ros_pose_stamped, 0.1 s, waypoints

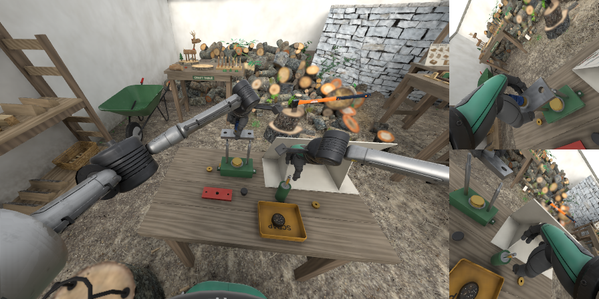R 478 -205 193, 0 -5 -100, 100 -1 0, 59, tips 15 10 125, 24 84 125, 7 84 125, -10 40 66, -22 39 60. L 608 1 250, -1 17 -99, -100 2 1, 47, tips 16 -16 124, 25 -79 125, 7 -79 126, -10 -43 56, -22 -42 51. Base. Head 5 40. Camera 103 7 610, 74 7 -67, 9 -100 0
right_pose: {position: {x: 0.4775, y: -0.2048, z: 0.1930}, orientation: {x: 0.712, y: 0.702, z: -0.018, w: 0.020}}
right_gripper: {position: 0.0593}
right_thumb: {thumb_x: 0.0150, thumb_y: 0.0098, thumb_z: 0.1247}
right_index: {index_x: 0.0239, index_y: 0.0840, index_z: 0.1252}
right_middle: {middle_x: 0.0065, middle_y: 0.0840, middle_z: 0.1253}
right_ring: {ring_x: -0.0099, ring_y: 0.0403, ring_z: 0.0657}
right_little: {little_x: -0.0216, little_y: 0.0386, little_z: 0.0596}
left_pose: {position: {x: 0.6080, y: 0.0010, z: 0.2500}, orientation: {x: -0.698, y: 0.711, z: 0.063, w: 0.055}}
left_gripper: {position: 0.0473}
left_thumb: {thumb_x: 0.0162, thumb_y: -0.0163, thumb_z: 0.1244}
left_index: {index_x: 0.0253, index_y: -0.0787, index_z: 0.1255}
left_middle: {middle_x: 0.0071, middle_y: -0.0785, middle_z: 0.1260}
left_ring: {ring_x: -0.0101, ring_y: -0.0434, ring_z: 0.0562}
left_little: {little_x: -0.0221, little_y: -0.0421, little_z: 0.0512}
base: {forward: 0.0000, left: 0.0000, turn_left: 0.000}
head: {pan: 0.090, tilt: 0.696}

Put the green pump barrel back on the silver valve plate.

right_pose: {position: {x: 0.4764, y: -0.2041, z: 0.1936}, orientation: {x: 0.712, y: 0.702, z: -0.018, w: 0.020}}
right_gripper: {position: 0.0595}
right_thumb: {thumb_x: 0.0151, thumb_y: 0.0099, thumb_z: 0.1247}
right_index: {index_x: 0.0239, index_y: 0.0839, index_z: 0.1252}
right_middle: {middle_x: 0.0065, middle_y: 0.0842, middle_z: 0.1253}
right_ring: {ring_x: -0.0100, ring_y: 0.0412, ring_z: 0.0644}
right_little: {little_x: -0.0214, little_y: 0.0386, little_z: 0.0596}
left_pose: {position: {x: 0.6121, y: -0.0069, z: 0.2395}, orientation: {x: -0.698, y: 0.711, z: 0.059, w: 0.056}}
left_gripper: {position: 0.0331}
left_thumb: {thumb_x: 0.0209, thumb_y: -0.0633, thumb_z: 0.1053}
left_index: {index_x: 0.0224, index_y: -0.0545, index_z: 0.1196}
left_middle: {middle_x: 0.0052, middle_y: -0.0537, middle_z: 0.1168}
left_ring: {ring_x: -0.0103, ring_y: -0.0427, ring_z: 0.0560}
left_little: {little_x: -0.0212, little_y: -0.0408, little_z: 0.0520}
base: {forward: 0.0005, left: -0.0001, turn_left: 0.000}
head: {pan: 0.107, tilt: 0.697}
